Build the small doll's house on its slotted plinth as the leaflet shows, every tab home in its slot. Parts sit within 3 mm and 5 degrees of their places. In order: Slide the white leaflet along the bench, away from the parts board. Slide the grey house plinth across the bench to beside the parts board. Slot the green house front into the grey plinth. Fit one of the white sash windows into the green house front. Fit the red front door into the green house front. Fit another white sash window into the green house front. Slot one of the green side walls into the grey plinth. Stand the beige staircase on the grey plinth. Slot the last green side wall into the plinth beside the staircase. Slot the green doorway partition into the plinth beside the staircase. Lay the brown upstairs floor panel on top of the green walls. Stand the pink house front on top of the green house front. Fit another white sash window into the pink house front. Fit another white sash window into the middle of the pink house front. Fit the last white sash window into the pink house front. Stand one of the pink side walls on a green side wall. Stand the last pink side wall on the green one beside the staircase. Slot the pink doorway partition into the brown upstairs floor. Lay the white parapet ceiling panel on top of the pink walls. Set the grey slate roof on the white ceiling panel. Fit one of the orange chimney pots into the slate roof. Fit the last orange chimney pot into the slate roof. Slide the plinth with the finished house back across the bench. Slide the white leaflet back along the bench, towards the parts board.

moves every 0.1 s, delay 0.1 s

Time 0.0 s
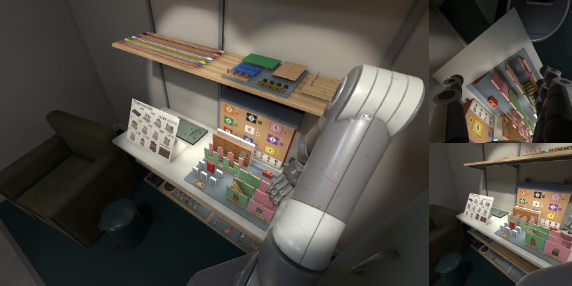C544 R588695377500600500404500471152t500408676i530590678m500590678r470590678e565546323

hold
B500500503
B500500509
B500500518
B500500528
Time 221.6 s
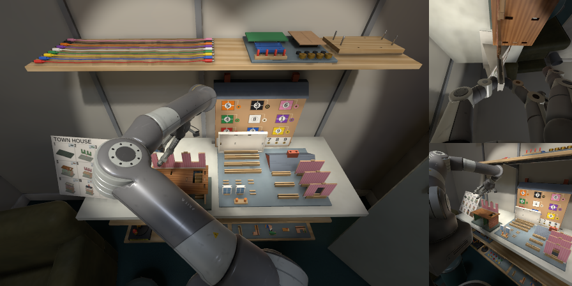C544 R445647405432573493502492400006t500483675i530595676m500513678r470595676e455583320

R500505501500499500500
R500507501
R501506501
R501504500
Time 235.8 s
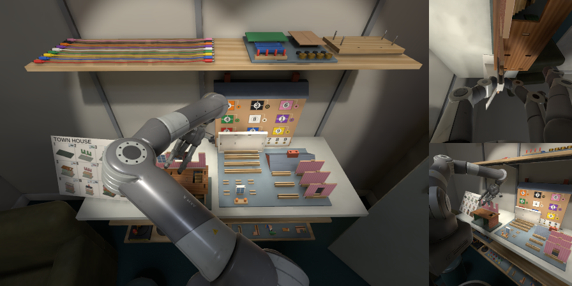C544 R462662406441581494503494400006t500483675i530596676m500512677r470595676e456587325

R500511500
R500506499
hold
R500501500
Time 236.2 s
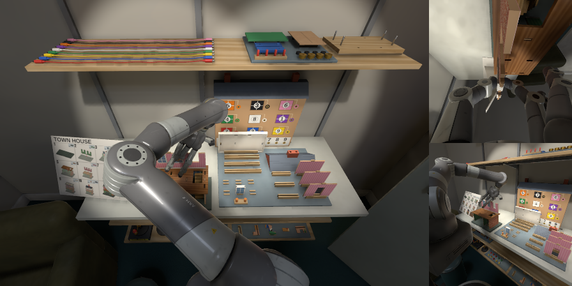C544 R462666406441581494503495400006t500483675i530596676m500512677r470595676e455590326

hold
Rt500510496i500499500m500485494
Rt500503499m500495498
R500500500t500499500i500501500m500501500
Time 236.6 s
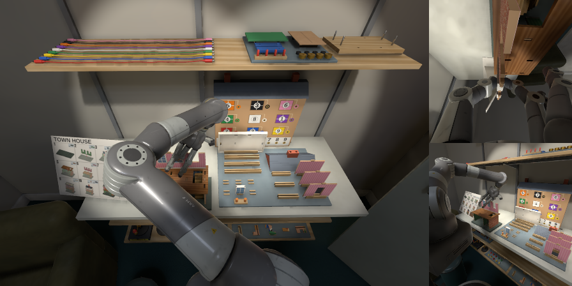C544 R462666406441581494503495400006t500483675i530595676m500513678r470595676e455590326

Rt500498500i500501500m500502500
Rt500496500m500503500
Rt500496500m500503500
Rt500493500i500514492m500507500r500514493
Rt500496500i500517490r500520489
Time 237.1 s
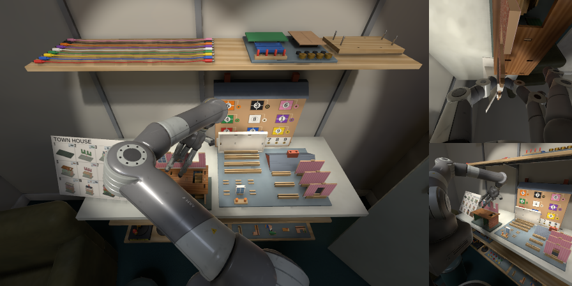C544 R462666406441581494503494400013t500480675i530596676m500516678r470595676e455590326

Ri500516490r500522486
Ri500516489r500515489
Ri500513490r500511491
hold
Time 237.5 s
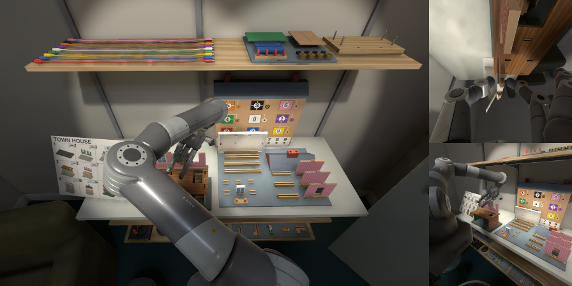C544 R462666406441581494503494400023t500476675i530615665m500522678r470617663e455590326

R500499500i500504497
R500494500i500505496r500502498e499500499
R500489500i500504497
R500486499
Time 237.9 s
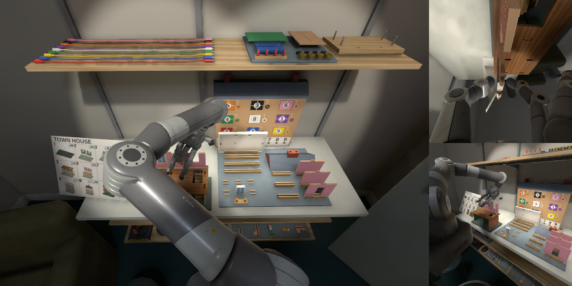C544 R462665406441581494502495400023t500476675i530623658m500522678r470624658e455590325

R503483500
R517483501
R534486503
R545491503500501500500
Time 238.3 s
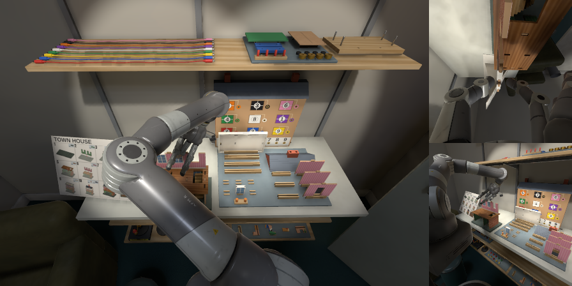C544 R467657406442581494503495400023t500476675i530625657m500522678r470624657e460583327

R550497502
R550503500
R550508499
R547516496e522501521
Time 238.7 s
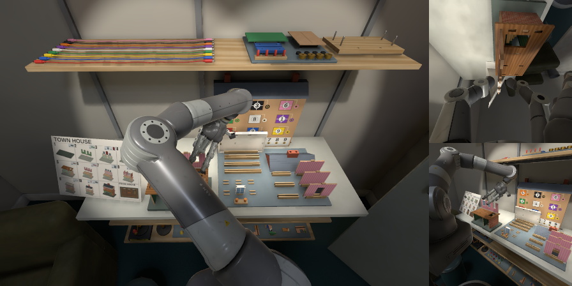C544 R486656407441581495501495400023t500476675i530625657m500522678r470624657e468578334

R543523493
R539530489
R536533488
R534535487499501499500
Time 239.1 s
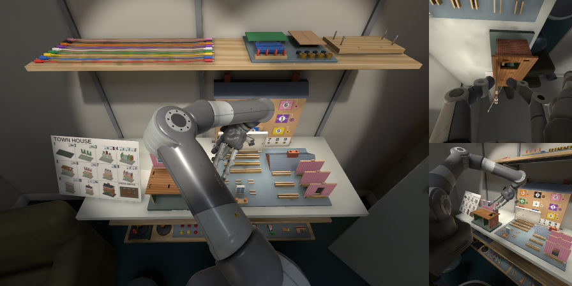C544 R508668402441581495502495400023t500476675i530625657m500522678r470624657e480580345

R533536486
R532536485
R531536485
R531536485499500500500e518523520
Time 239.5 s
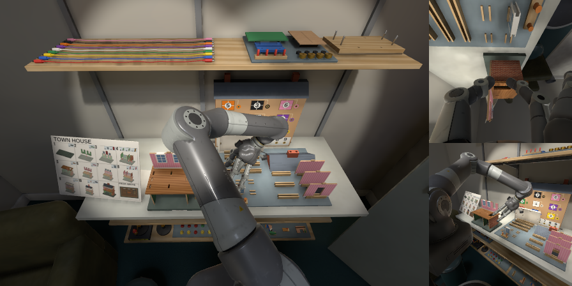C544 R521682397441581494501494400023t500476675i530625657m500522678r470624657e486585352

R528534487
R522527490
R516519492
R508509496
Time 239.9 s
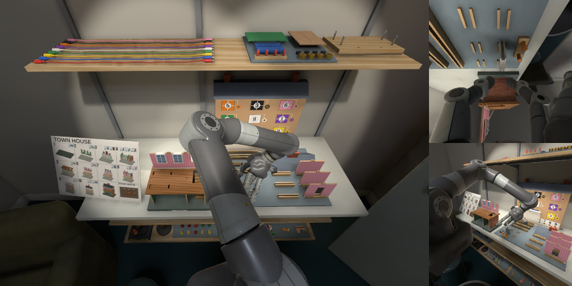C544 R533698391441580494501493400023t500476675i530625657m500522678r470624657e495596361

R502502499
hold
hold
hold
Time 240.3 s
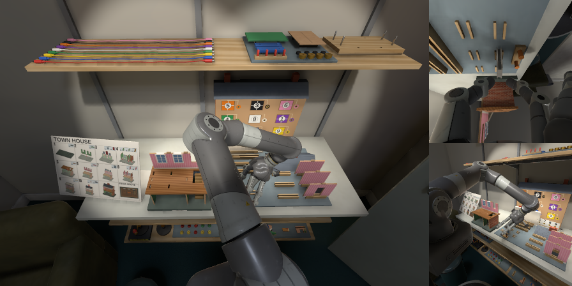C544 R535699390441581494501493400023t500476675i530625657m500522678r470624657e495596361

hold
hold
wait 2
R500509500
R499517500
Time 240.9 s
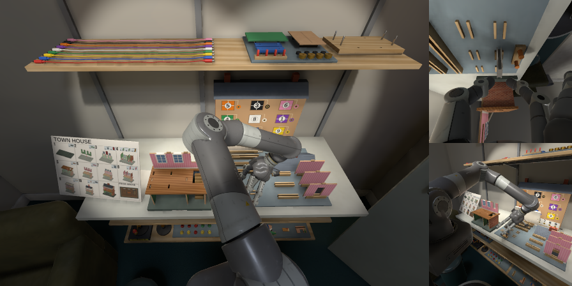C544 R535699390441581494501493400023t500476675i530625657m500522678r470624657e495596361

R500519500
R500516500
R500509500
hold
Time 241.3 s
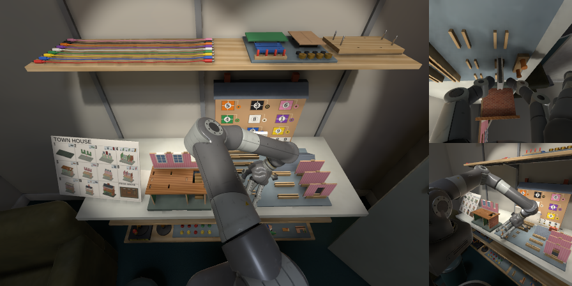C544 R534707390441580493501493400023t500476675i530625657m500522678r470624657e496602363

hold
Rt500503500m500496500
Rt500504500m500495500
hold
Rt500504500m500495500
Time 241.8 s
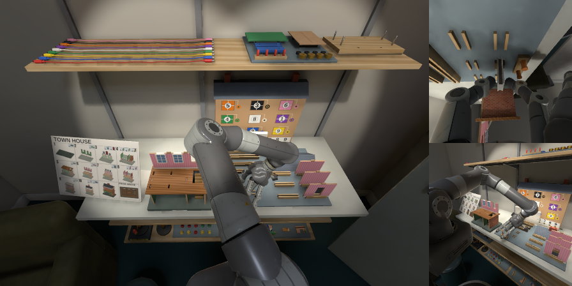C544 R535707390441581494501493400016t500479675i530625657m500518678r470624657e496602363

Rt500504500m500495500
Rm500495500
Rt500504501m500495500
Rt500501500m500496499
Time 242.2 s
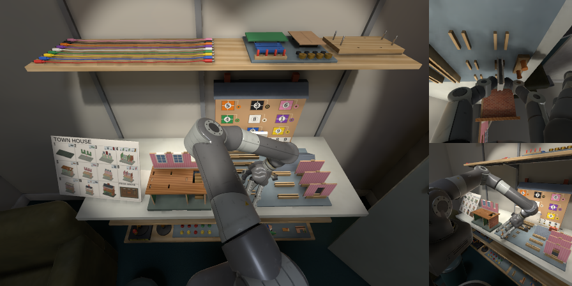C544 R535707390441581494501493400010t500481675i530625657m500515678r470624657e496602363

Rt500506498i500495504m500488495r500496503
Rt500511495i500493506m500481491r500493505
Rt500513494i500493506m500479490r500492506
Rt500514494i500492506m500479490r500492506
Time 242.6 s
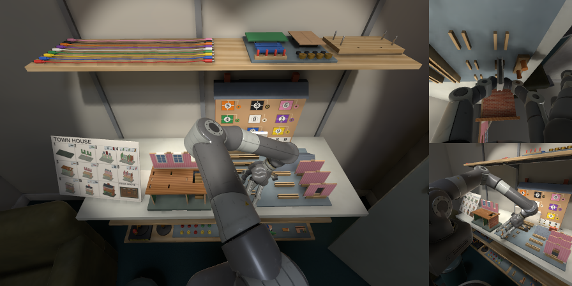C544 R535707390441581494501493400006t500483675i530619662m500512678r470618661e496602363

Ri500492506r500493505
Ri500492506r500492505
Ri500492505r500493505
Ri500492505r500494504
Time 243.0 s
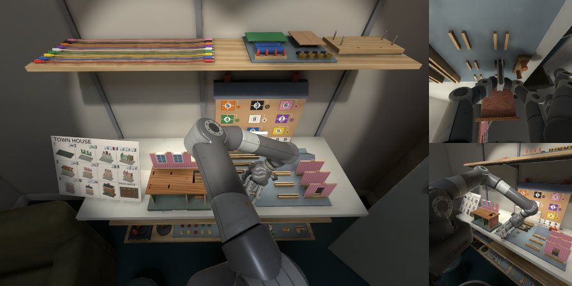C544 R535707390441581494501493400006t500483675i530611668m500512678r470611667e496602363

R500496500i500492505r500494504
R499490500i500492505r500493504
R492478501i500493504r500494504
R483466502500500501500r500494503
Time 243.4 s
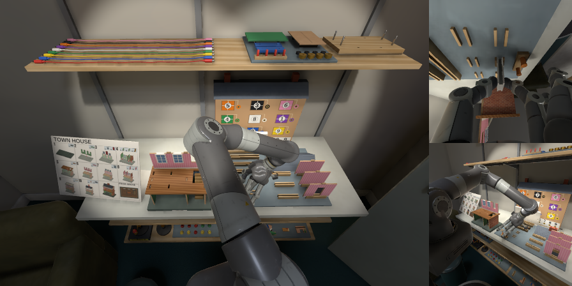C544 R534704390441581494501493400006t500483675i530601674m500512678r470603671e495601362

R476459502499500502500r500494503e484471483
R473457503499500502500i500498501r500494503
R471458504499500502500
R469458505499499503500
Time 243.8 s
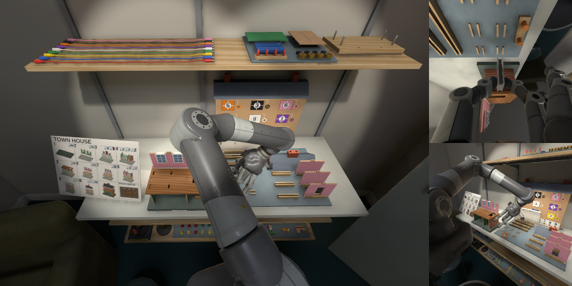C544 R523686392440580494500493400006t500483675i530598675m500512678r470597675e488588355

R468458505499499503500
R468458505
R468459504499500503500
R468460505e489481477
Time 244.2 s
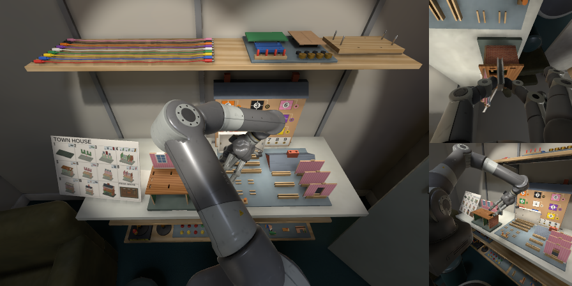C544 R507664394437577493501492400006t500483675i530597676m500512678r470595676e481573341

R467461508500500503500
R464463510500500503500
R464471514500500503500
R465481519500499504500
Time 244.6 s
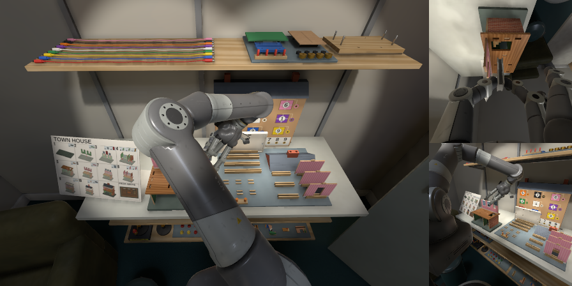C544 R493649398435576493501492400006t500483675i530597676m500512678r470595676e476568333

R472494520
R481503517500500503500
R491504509
R498501503501500501500
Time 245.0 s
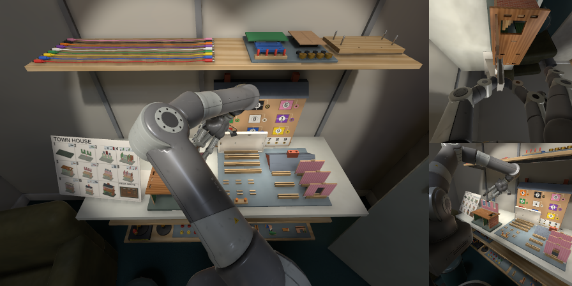C544 R482647406432573492502491400006t500483675i530597676m500512678r470595676e474571334

hold
hold
hold
hold
hold
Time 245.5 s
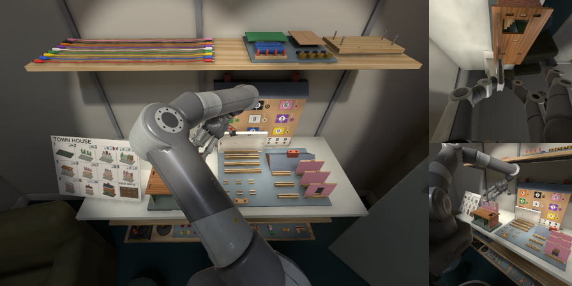C544 R482647406432573492502492400006t500483675i530597676m500512678r470595676e474571334

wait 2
R501503500501500500500
R501506500502499500500
R500507500
R500506500
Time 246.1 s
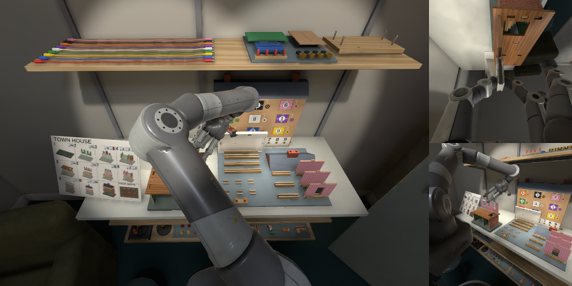C544 R482649406432573493503494400006t500483675i530597676m500512678r470595676e473572334

R501504500
hold
R502500500
hold
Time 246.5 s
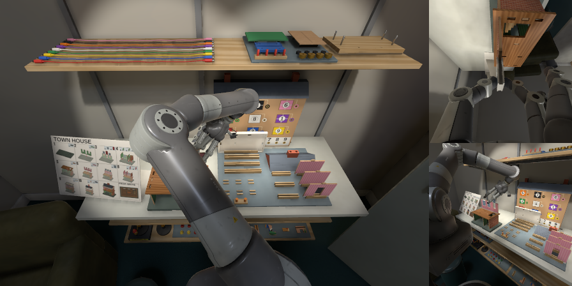C544 R483651406432573493503494400006t500483675i530597676m500512678r470595676e473572335

R500500500500500497500
R498500500500500495500
R497500500500500495500
R497500500500500495500
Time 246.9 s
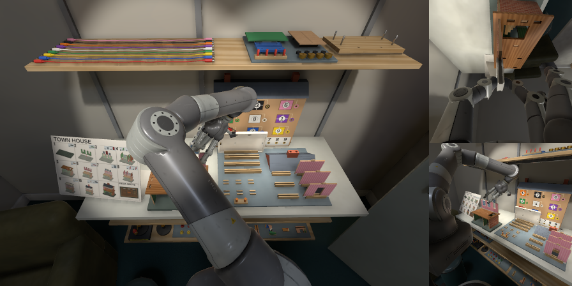C544 R482651406436577493503493400006t500483675i530597676m500512678r470595676e471573333

R498502500500500495500
R498503500
R498503500500500498500
R499503500500500498500
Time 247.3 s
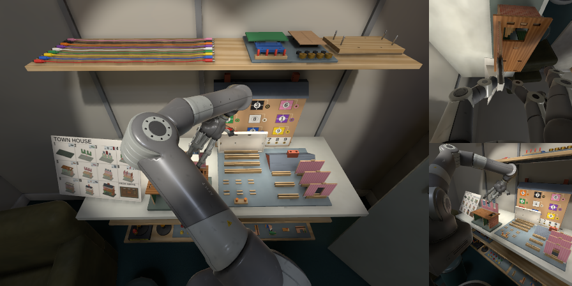C544 R482652406440580493503493400006t500483675i530597676m500512678r470595676e468575332

R499502500
R499501500500500499500
hold
hold
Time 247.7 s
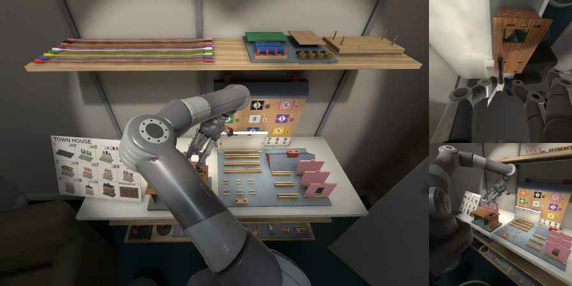C544 R481652406442581493503493400006t500483675i530597676m500512678r470595676e467576331

R501511500
R501521500e495515506
R500525500e494518507
R500524499
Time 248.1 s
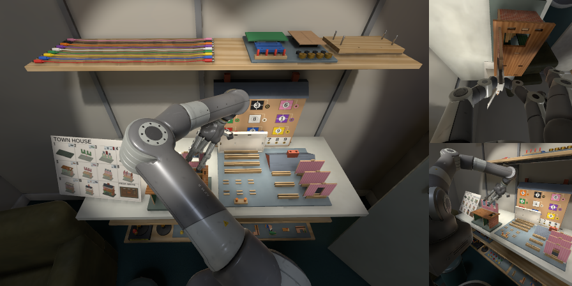C544 R481659406442581493503493400006t500483675i530597676m500512678r470595676e466580332

R500518500
R500511500
R500505500
hold
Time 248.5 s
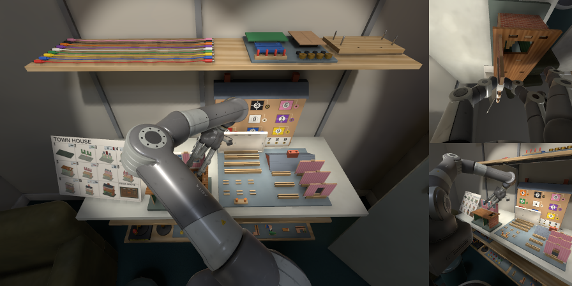C544 R481666406441581493503493400006t500483675i530597676m500512678r470595676e464585334

hold
Rt500507497m500489496
R500500499t500499500m500499500
Rt500498500m500501500
R500499500t500497500m500503500
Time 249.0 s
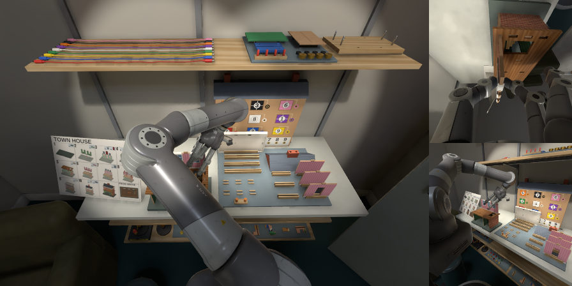C544 R481665406441581493503493400007t500482675i530597676m500513678r470595676e464585334

R500495500t500497500m500504500
R500489500t500494500i500508496m500508500r500508496
R500485500t500495500i500516491r500519490
R503483500t500500501i500520487m500502500r500520488
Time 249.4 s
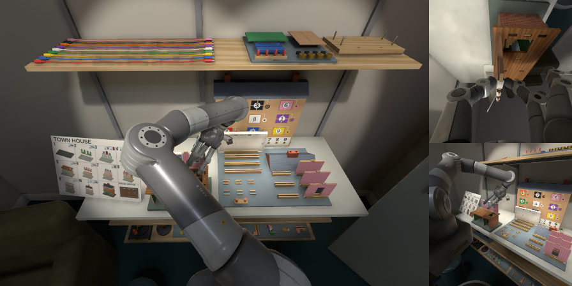C544 R481663406442581493502493400016t500479675i530599675m500518678r470596675e464583334

R517485501500500497500t500502500i500516488r500518488
R533489502500499494500t500502500i500510492r500512490
R543495502500499493500i500509493r500509493
R549501501500500493500
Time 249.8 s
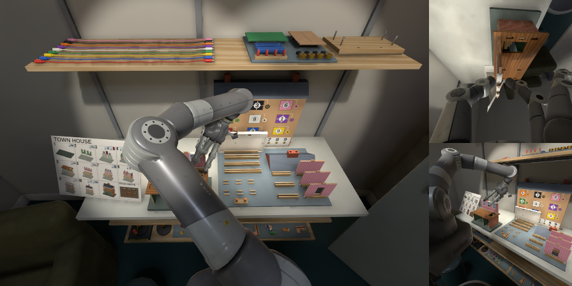C544 R489657406445583493503493400019t500478676i530616665m500520678r470619662e468578334

R549505500500500493500i500505495r500503498e516502516
R549507499500500493500i500503497e516504517
R549508499500500494500e516505517
R549509498500500494500
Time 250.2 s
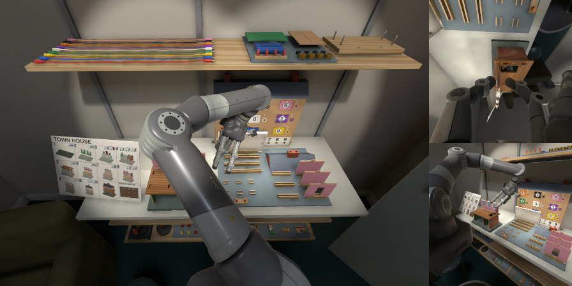C544 R511659406454589493502493400018t500478676i530623658m500520678r470625657e476578341

R548510498500499493500
R548510498500499493500
R548511499500500494500
R548511499500500494500
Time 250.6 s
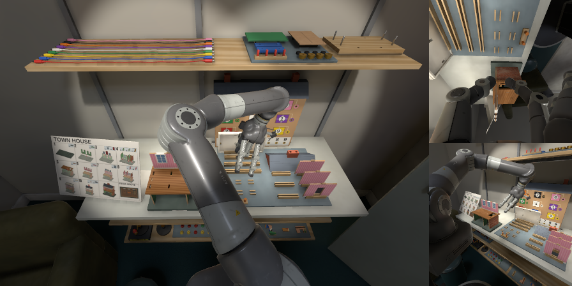C544 R536664405464593492503493400018t500478676i530624657m500520678r470625657e487581351

R548511498500500493500
R548511498500500493500
R548511498500500494500
R548511498500500494500e520516515
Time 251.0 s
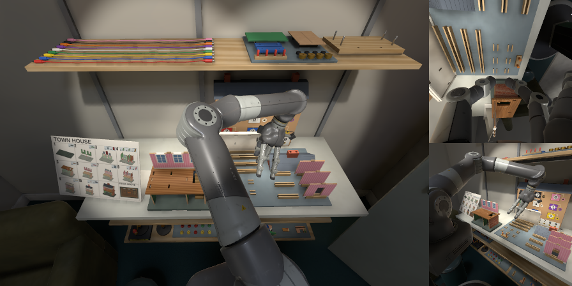C544 R555668404471595492502492400018t500478676i530624657m500520678r470625657e494585356

R548511498500500494500
R547511498500500494500
R548511498501500493500
R548511498501500493500
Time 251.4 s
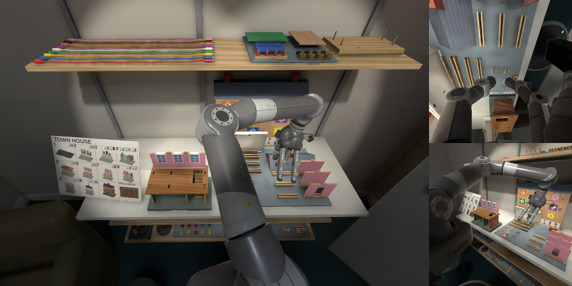C544 R577673403479597491502491400018t500478676i530624657m500520678r470625657e505591363

R548511498500500493500
R548512498500500494500e527518510
R548512498501500494500e527519509
R548511498501500493500e526517507
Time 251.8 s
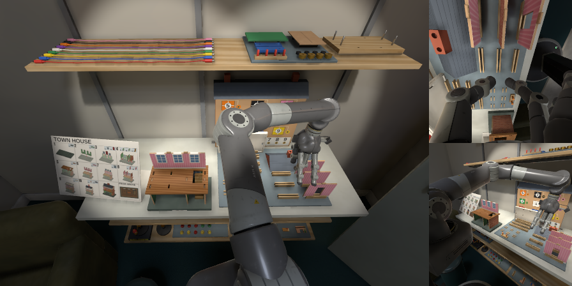C544 R601679402489599491501491400018t500478676i530624657m500520678r470625657e521600368

R546510498501500493500e525515505
R542510498501500494500e524516504
R534508498500500495500
R524506499
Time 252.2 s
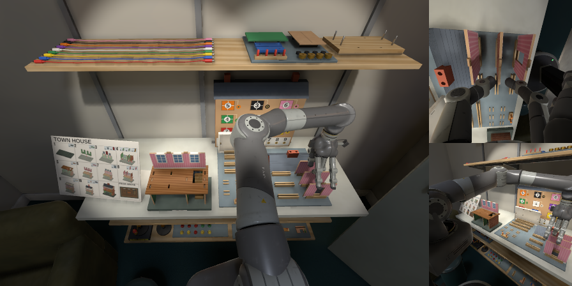C544 R619683401497600491501491400018t500478676i530624657m500520678r470625657e531605370

R511502500501500498500
hold
hold
hold
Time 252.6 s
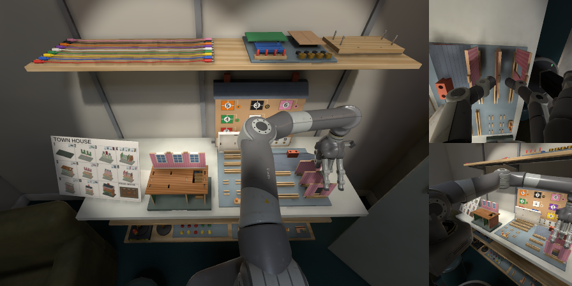C544 R626685401500600491501491400018t500478676i530624657m500520678r470625657e535607370

hold
R500500500
hold
hold
hold
